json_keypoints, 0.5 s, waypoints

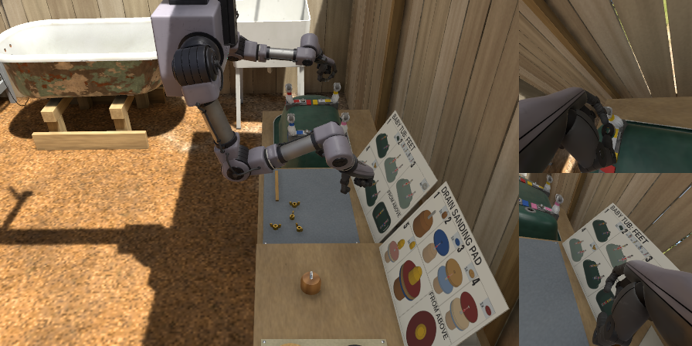R 496 -173 168, 0 0 -100, 76 66 0, 20, tips 15 22 108, 23 71 109, 5 44 74, -11 40 66, -27 38 59. L 444 606 169, 0 0 -100, -71 -71 0, 9, tips 16 -28 108, 22 -61 110, 5 -44 65, -12 -42 57, -28 -39 52. Base. Camera 299 -1342 1111, -7 79 -60, 100 7 -3
{"right": {"points": [495.6, -173.6, 288.0, 480.6, -186.7, 168.0, 511.1, -160.2, 168.1], "thumb": [15.3, 21.7, 108.3], "index": [23.1, 70.6, 109.2], "middle": [5.0, 43.6, 74.2], "ring": [-11.3, 40.0, 65.8], "little": [-27.0, 37.5, 59.1]}, "left": {"points": [443.6, 606.6, 289.3, 433.7, 596.1, 169.2, 454.3, 616.7, 169.3], "thumb": [15.5, -28.2, 108.3], "index": [22.1, -60.5, 109.5], "middle": [5.0, -44.2, 64.5], "ring": [-11.7, -42.1, 57.4], "little": [-27.5, -39.2, 52.4]}, "base": [0.0, 0.0, 0.000]}

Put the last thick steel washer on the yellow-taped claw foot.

{"right": {"points": [494.9, -175.5, 287.8, 479.9, -188.7, 167.7, 510.4, -162.3, 167.8], "thumb": [15.4, 22.0, 108.4], "index": [23.3, 70.1, 109.2], "ring": [-11.4, 40.0, 65.7], "little": [-27.4, 37.7, 58.7]}, "left": {"points": [443.0, 604.7, 288.0, 436.1, 597.3, 168.1, 450.3, 611.5, 168.0], "thumb": [16.4, -33.3, 106.3], "index": [22.1, -56.2, 107.3], "middle": [5.0, -44.3, 64.6], "ring": [-11.6, -42.1, 57.3], "little": [-27.2, -38.9, 52.6]}, "base": [22.7, 60.3, 0.053]}
